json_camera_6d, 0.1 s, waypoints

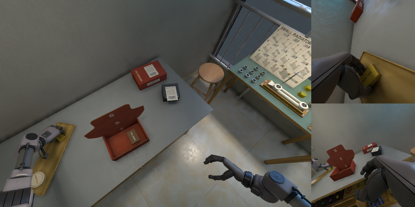R 253 312 640, -85 36 38, -17 -88 45, 45, tips 15 17 124, 23 77 125, 5 76 125, -13 77 121, -35 78 110. L -636 209 884, -32 25 91, -50 78 -39, 39, tips 15 -17 125, 23 -71 126, 5 -71 126, -13 -67 121, -34 -74 110. Base. Head 0 63. Camera 905, 0 -45 -89
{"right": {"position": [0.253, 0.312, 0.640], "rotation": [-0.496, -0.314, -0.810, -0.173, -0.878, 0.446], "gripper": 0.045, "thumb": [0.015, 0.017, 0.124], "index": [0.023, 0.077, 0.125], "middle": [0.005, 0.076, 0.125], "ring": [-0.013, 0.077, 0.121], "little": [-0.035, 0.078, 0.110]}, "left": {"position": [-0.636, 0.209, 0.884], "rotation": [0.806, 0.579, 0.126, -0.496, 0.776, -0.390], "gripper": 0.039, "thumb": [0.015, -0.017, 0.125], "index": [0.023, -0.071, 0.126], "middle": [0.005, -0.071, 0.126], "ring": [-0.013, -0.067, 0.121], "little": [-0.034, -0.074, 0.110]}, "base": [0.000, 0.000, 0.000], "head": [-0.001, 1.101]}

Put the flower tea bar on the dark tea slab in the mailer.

{"right": {"position": [0.253, 0.312, 0.640], "rotation": [-0.491, -0.313, -0.813, -0.181, -0.876, 0.446], "gripper": 0.046, "thumb": [0.015, 0.017, 0.124], "index": [0.023, 0.078, 0.125], "middle": [0.005, 0.076, 0.125], "ring": [-0.013, 0.077, 0.121], "little": [-0.034, 0.078, 0.110]}, "left": {"position": [-0.636, 0.208, 0.883], "rotation": [0.806, 0.579, 0.126, -0.496, 0.775, -0.392], "gripper": 0.022, "thumb": [0.016, -0.031, 0.123], "index": [0.023, -0.066, 0.125], "middle": [0.005, -0.068, 0.125], "ring": [-0.013, -0.065, 0.121], "little": [-0.032, -0.066, 0.110]}, "base": [0.000, 0.000, 0.000], "head": [0.008, 1.100]}
